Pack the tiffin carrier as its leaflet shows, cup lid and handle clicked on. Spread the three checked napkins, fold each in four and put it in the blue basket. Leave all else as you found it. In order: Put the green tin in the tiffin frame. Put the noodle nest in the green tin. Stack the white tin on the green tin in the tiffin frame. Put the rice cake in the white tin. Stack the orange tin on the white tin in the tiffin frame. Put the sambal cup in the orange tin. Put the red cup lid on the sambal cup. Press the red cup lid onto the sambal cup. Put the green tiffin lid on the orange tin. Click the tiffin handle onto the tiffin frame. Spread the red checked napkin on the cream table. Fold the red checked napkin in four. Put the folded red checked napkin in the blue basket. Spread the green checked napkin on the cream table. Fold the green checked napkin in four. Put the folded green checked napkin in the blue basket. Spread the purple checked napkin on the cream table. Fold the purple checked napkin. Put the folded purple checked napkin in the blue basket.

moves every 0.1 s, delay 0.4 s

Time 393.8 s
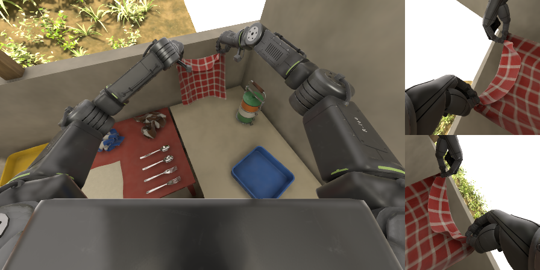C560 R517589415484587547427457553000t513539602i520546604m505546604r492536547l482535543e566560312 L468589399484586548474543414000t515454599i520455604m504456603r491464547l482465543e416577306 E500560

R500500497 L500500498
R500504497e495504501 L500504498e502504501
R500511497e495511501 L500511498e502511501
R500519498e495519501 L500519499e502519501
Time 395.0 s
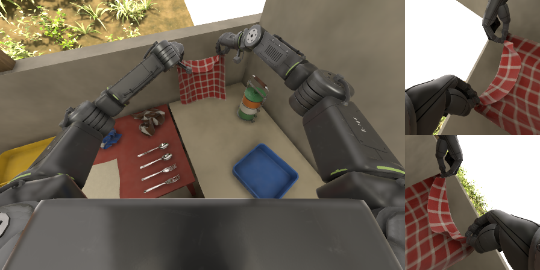C560 R517591415484587547427457553000t513539602i520546604m505546604r492536547l482535543e566560312 L469590399484586548474543414000t515454599i520455604m504456603r491464547l482465543e416578305 E500560

R500523497e496525501 L500523499e502524501
R500522497e496524501 L500522498e502523501
R500521497e495523501 L500522498e502523501
R500520497e495523501 L500521498e502522501
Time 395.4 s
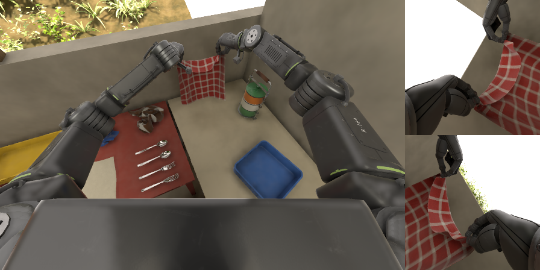C560 R517591415484587547427457553000t513539602i520546604m505546604r492536547l482535543e566562313 L468590399484586548474543414000t515454599i520455604m504456603r491464547l482465543e416579306 E500560

R500516497e496520501 L500517499e501519502
R500510498e497514502 L500510499e501514503
hold
hold
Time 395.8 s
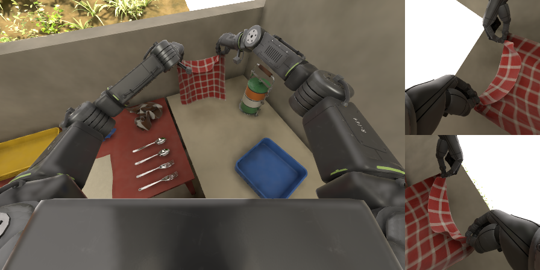C560 R517591415484587547427457553000t513539602i520546604m505546604r492536547l482535543e566562313 L468591399484586548474543414000t515454599i520455604m504456603r491464547l482465543e416579305 E500560

hold
hold
hold
hold
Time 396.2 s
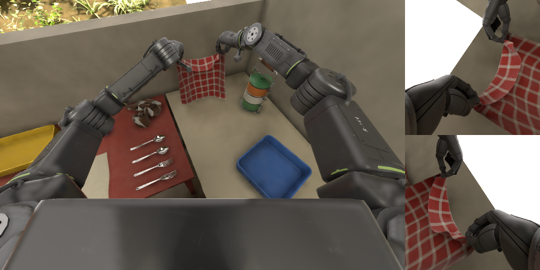C560 R517588415484587547427457553000t513539602i520546604m505546604r492536547l482535543e566559313 L468588399484586548474543413000t515454599i520455604m504456603r491464547l482465543e416577306 E500560

hold
hold
R500503494 L501504496499500500500
R501508492499499499500 L501509493
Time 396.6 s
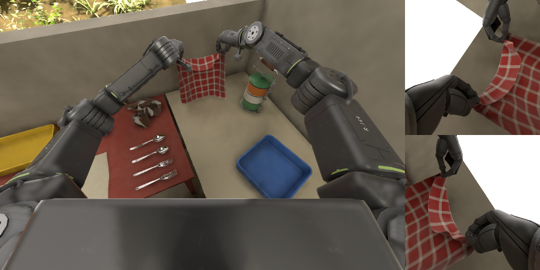C560 R517588415484587547427457553000t513539602i520546604m505546604r492536547l482535543e566559313 L468588399484586548474543414000t515454599i520455604m504456603r491464547l482465543e416577306 E500560

R503516488498499499500 L502516490498500500500
R504521486497499499500 L503520487497501499500
R505523483497499499500 L505523484496501499500
R505522480496499499500 L506522481496501499500
R507520477496499498500 L507521479495501499500
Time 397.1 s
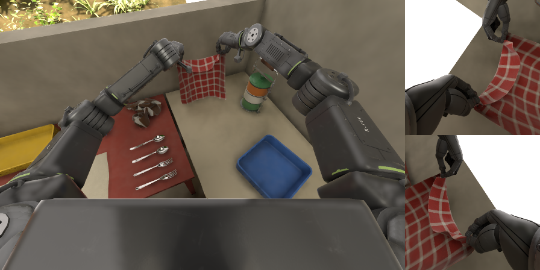C560 R517591414484587547426458553000t513539602i520546604m505546604r492536547l482535543e568560312 L469591397484587547474542413000t515454599i520455604m504456603r491464547l482465543e416578305 E500560

R507518476495499498500 L507519477495501499500
R508517475495498497500 L507518476495501499500
R507517475495498497500 L507517476495502499500
R508517475495498497500 L507518476494502499500
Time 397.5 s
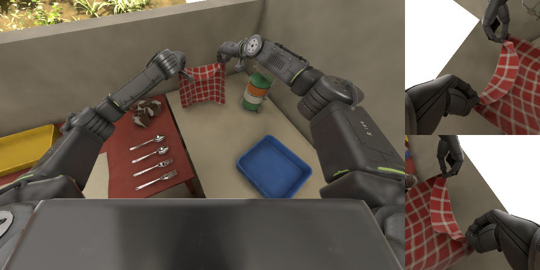C560 R519599408485589543425462554000t513539602i520546604m505546604r492536547l482535543e574563310 L471598392486589543473538412000t515454599i520455604m504456603r491464547l482465543e414582303 E500560

R507518475495498498500 L508518476494502499500
R507518475495498498500 L508518476494502499500
R507517476495498498500e513501492 L508517476495502499500
R508517476495498497500 L507517476495502499500
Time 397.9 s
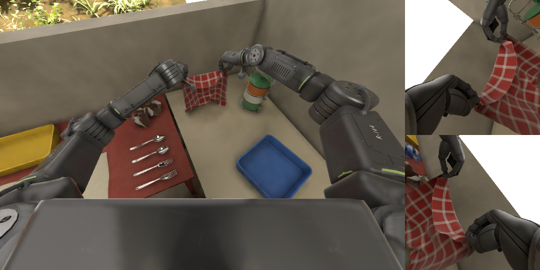C560 R521605400487592538423467554000t513539602i520546604m505546604r492536547l482535543e580564307 L473605384487592538472533410000t515454599i520455604m504456603r491464547l482465543e413586300 E500560

R507517475495498498500 L507517476495502499500
R507517475495498498500 L507518476495502499500
R507517475495498498500 L508518476495502499500e498506494
R508517476495498497500 L508518476494502499500
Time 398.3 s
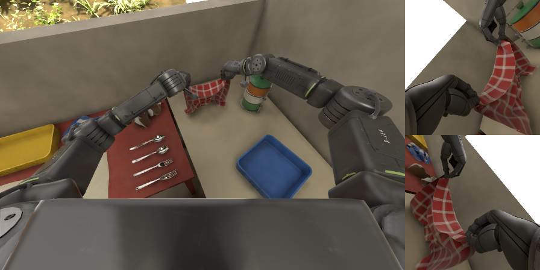C560 R524611392489594532421472554000t513539602i520546604m505546604r492536547l482535543e586564304 L476611376489594532470528409000t515454599i520455604m504456603r491464547l482465543e412589298 E500560

R508518476495498497500 L507517476494502499500
R507517476495498498500 L508517476494502499500
R507517476495498498500 L507517476495502498500
R507517475495498498500 L508517476495502498500
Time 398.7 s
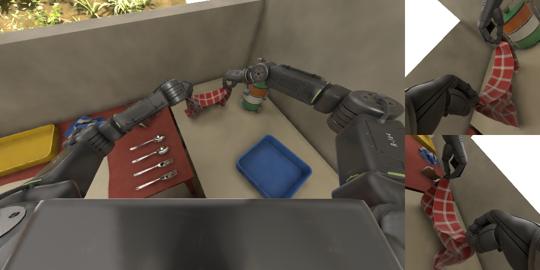C560 R527618384491596527419477554000t513539602i520546604m505546604r492536547l482535543e590565301 L478618368491596527468523408000t515454599i520455604m504456603r491464547l482465543e411592295 E500560

R507517475495498498500 L507517476495502499500
R507516475495497498500 L508517476495502499500
R507516475495497498500 L508517475495502499500
R508516475495498498500e508501493 L508517475495502498500
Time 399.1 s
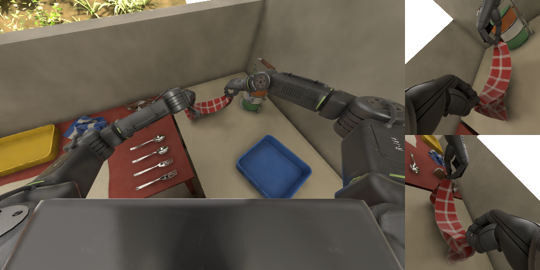C560 R529624377493597521417482554000t513539602i520546604m505546604r492536547l482535543e594567297 L481624361493598521466518407000t515454599i520455604m504456603r491464547l482465543e410595293 E500560

R507516475495498498500m499490495e508500493 L508516475495502498500
R508516475495498498500 L507516475495502498500
R507516475495498498500 L507516476495502499500
R508517475495498498500 L507517475495502499500
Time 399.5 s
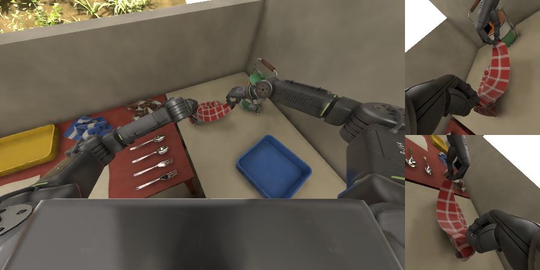C560 R532630368494599515416487552000t513539602i520546604m505546605r492536547l482535543e598568294 L484629353495599516464513407000t515454599i520455604m504456603r491464547l482465543e410598290 E500560

R507516476495498498500 L508517476495502499500
R508516475496498498500 L508517475495502499500e501506493
R507516476496498498500 L508515476495502498500e500505494
R506513479496498498500 L506513479
